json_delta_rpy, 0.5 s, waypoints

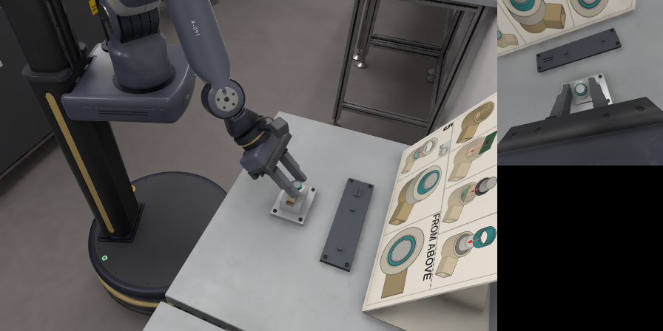R 450 -350 61, 64 -23 -73, -35 -94 -1, 32. Camera 392 -854 633, -5 69 -72, 100 6 -1

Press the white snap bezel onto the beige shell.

{"arm": {"position": {"x": -0.4, "y": 0.0, "z": 5.1}, "rotation": {"roll": 0.1, "pitch": 0.2, "yaw": -0.1}, "grip": 0.00}}
